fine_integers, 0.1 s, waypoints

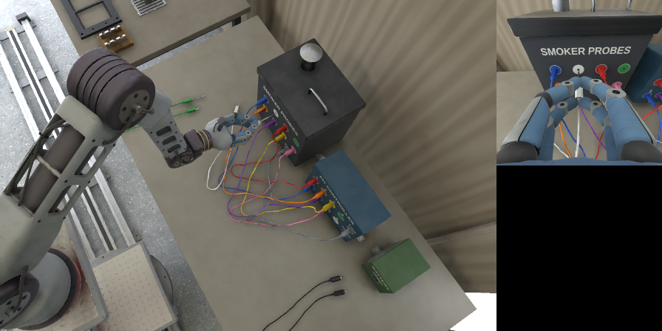R 767 188 186, 93 3 -36, 4 -100 1, 0, tips 19 -4 148, 18 7 148, -18 8 148, -18 -9 147. Base. Camera 538 -224 1175, 15 29 -95, 88 -47 0
76667,18789,18554,-25753,-572,-17749,0,1853,-364,14753,1842,693,14804,-1842,803,14752,-1842,-946,14740,0,0,0

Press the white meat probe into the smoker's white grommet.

77391,18815,18504,-25644,-555,-17868,0,1853,810,14180,1842,-1086,13928,-1842,-835,13985,-1842,671,14048,-6,16,-7
